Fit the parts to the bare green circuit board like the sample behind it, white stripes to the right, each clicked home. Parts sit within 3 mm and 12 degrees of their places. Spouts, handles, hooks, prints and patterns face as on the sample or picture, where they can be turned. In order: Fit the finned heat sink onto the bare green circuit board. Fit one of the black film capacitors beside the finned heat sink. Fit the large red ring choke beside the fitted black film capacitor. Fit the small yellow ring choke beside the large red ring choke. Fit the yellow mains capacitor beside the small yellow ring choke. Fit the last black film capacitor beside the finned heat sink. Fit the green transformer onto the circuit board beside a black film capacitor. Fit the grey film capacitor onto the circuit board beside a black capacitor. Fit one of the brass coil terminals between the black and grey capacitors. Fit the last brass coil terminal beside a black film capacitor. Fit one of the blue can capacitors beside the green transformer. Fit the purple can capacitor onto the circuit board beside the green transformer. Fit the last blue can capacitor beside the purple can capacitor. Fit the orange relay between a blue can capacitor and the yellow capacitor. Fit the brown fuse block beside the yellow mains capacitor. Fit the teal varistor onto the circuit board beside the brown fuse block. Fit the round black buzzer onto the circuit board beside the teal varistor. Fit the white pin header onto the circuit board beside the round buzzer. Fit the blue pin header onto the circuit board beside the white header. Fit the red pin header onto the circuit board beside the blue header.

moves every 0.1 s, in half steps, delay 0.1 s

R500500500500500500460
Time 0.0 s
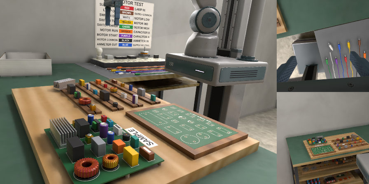C514 R468490512500600500455500590110e546388508

R496506486500498500460
R490514465500496500460
R481526436500490500467
R473534416500484500500
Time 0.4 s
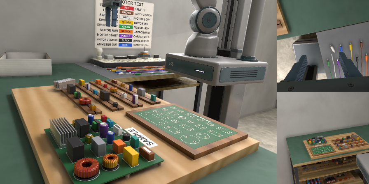C514 R466493505500600500453500588037e543389506

R470540403500478500500
R468542397500476500500
R469544396500476500500
R468542397500476500500
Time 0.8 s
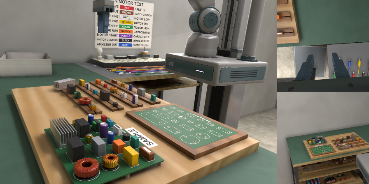C514 R460501484500600500439500579037e532394499

R468542397500476500500
R468542397499476502500
R468542397499476502500
R469542396500476500500
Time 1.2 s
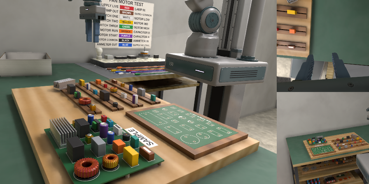C514 R453510463500600500426500567037e521401490

R469544396500476500500
R468544397500476500500
R468542397499476502500
R469544400499476502500
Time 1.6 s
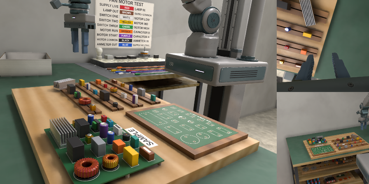C514 R447519441500600500416500554037e511413479

R473544409499480502500
R477542426500486500500
R484538447500492500500
R490534469
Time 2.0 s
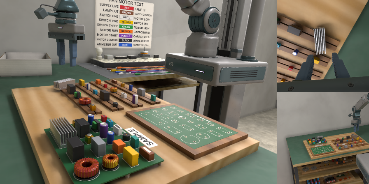C514 R442528426500600501410500544037e505426470

R496524486
hold
hold
hold
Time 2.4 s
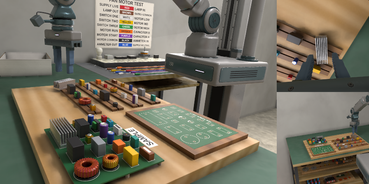C514 R442531424500600500410500544037e504428468

hold
R499516497500502500500
R500532496500504500500
R501542494500506500500
R502542497
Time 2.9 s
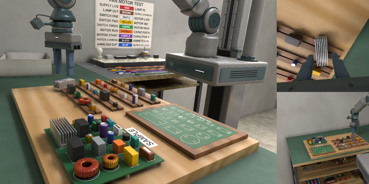C514 R442535423500600500411500546037e503431467

R501536498
R500528500500502500500
R500514500
hold
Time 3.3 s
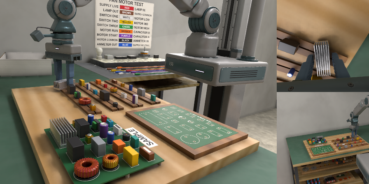C514 R442542423500600500412500548037e501434466

hold
R500498500500500500463
hold
hold
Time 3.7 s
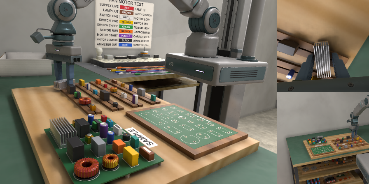C514 R442542423500600500412500548026e501434466

hold
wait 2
R499478502
R500456500
R509446491500498500500
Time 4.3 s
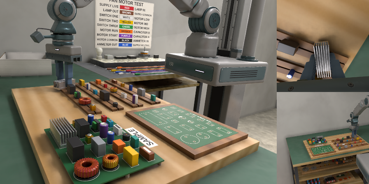C514 R442540423500600500412500548025e502432467

R524454481500494500500
R547468462500482500500
R566482443500470500500
R579492432500462500500
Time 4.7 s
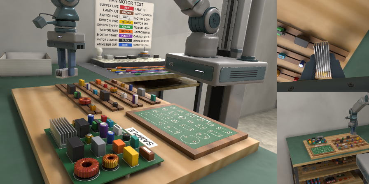C514 R448531417500600500408500540025e508426465

R584498428500458500500
R586500429500458500500
R586500429501458498500
R584500428499458497500
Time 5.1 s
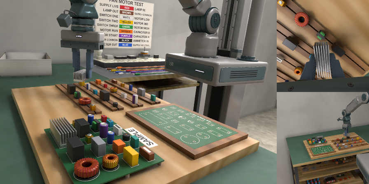C514 R466531403500600500401500511025e514424458

R583500429498458499500
R585500430500458500500
R586500429500458500500
R584500428500458500500
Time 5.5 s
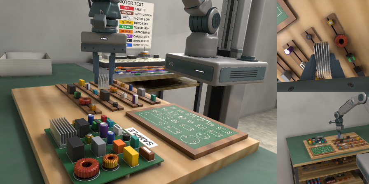C514 R483531388500600500402500481025e520424452

R583500429500458500500
R579500432500460500500
R572504437500464500500
R559508448498474499500
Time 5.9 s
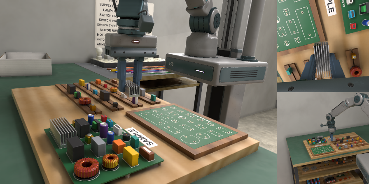C514 R500531373500600500412500453025e526428444

R547510460498484499500
R533512473500492500500
R520514484
R509510491
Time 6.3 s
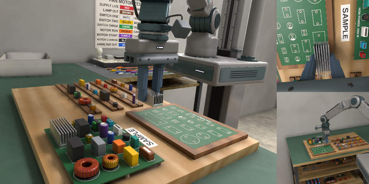C514 R509533365500600500417500444025e529431439

hold
hold
hold
R502508501
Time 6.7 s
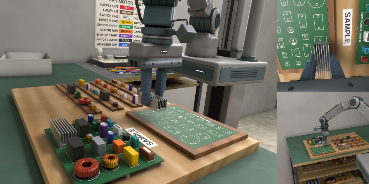C514 R510534365500600500417500444025e529431439

R503518499
R504524500
R504522500
R504518500
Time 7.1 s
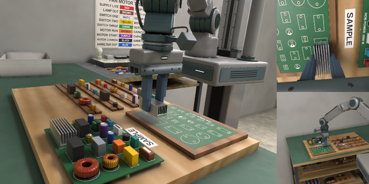C514 R511539365500600500417500444025e529433438

R501516498
R500514500
R500510500
hold
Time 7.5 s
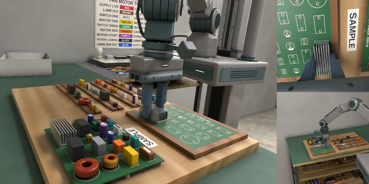C514 R511541365500600500417500444025e529435437

R500504500
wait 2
R500516500
R500526500
R500538500
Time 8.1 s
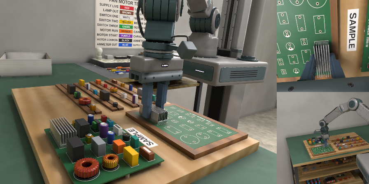C514 R511541364500600500417500444025e529435436

R499548502
R499548502
hold
hold
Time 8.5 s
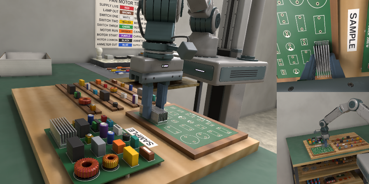C514 R511542364500600500417500444025e528436436

R500556500
R500560500
R497506494
hold
hold
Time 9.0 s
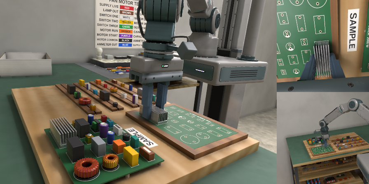C514 R511541364501600501417501444025e528436437

hold
hold
hold
R497508494499500502510
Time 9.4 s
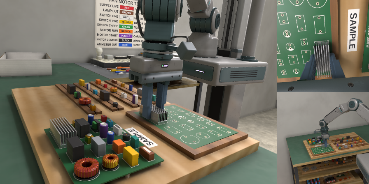C514 R511541364500600500417501444025e528436436

R497508494499500502509
hold
hold
hold
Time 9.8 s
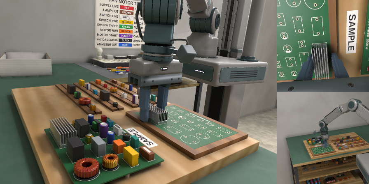C514 R511542364500600500417500444034e529436436

hold
hold
R503498502
R504496505
R503484502
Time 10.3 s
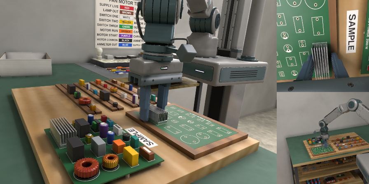C514 R511542364500600500417500444034e529436436

R502472501
R500468500
R499476502
R499486502
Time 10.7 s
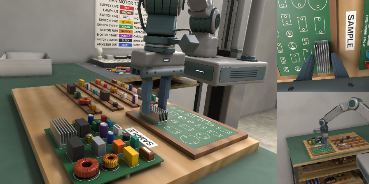C514 R511537364500600500417500444034e529433438

R500496500500500500466
R500504500
R500508500
R500510500
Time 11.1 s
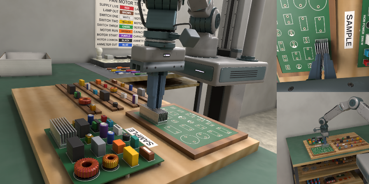C514 R511537364500600500417500444000e529433438

R500512500
hold
hold
R500524500
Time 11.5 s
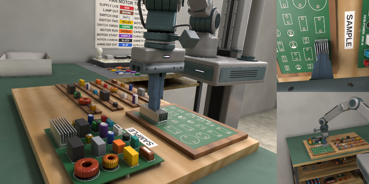C514 R511537364500600500417500444000e529433438

R500536500
R500548500
R500558500
R499562502
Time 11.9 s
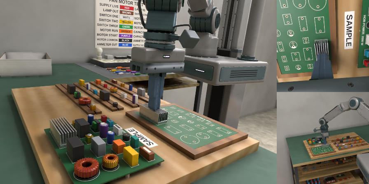C514 R511537364499600499417499444000e529433437

R497506494500500500510
R497506494501500498505
R500508496500500500500
hold
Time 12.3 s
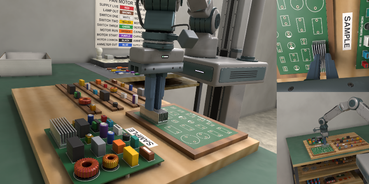C514 R511537363500600499417499444000e529433437

hold
hold
R503508504
R503508506
R503506511
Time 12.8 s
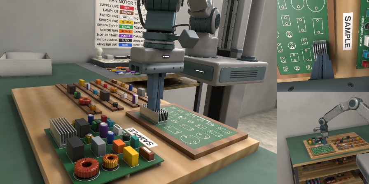C514 R511537363499600499417499444000e529433438

R504504514
R500488516
R490472517
R466468532
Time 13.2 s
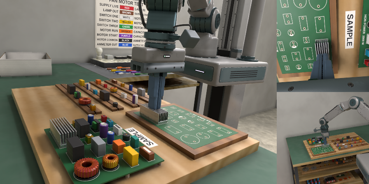C514 R511535365499600499417499444000e529430440

R443478553
R425490573
R418496578501500498527
R417500579
